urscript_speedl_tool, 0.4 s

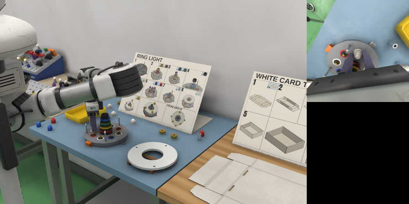R -261 626 1248, 0 100 0, -28 0 96, 29. Base. Camera 668, -1 38 92, 100 2 0

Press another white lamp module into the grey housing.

speedl(in_tool([-0.004, 0.003, -0.043, 0.00, 0.00, 0.00]), a=5)
rq_move(164)
set_base([0.000, 0.000, 0.000])
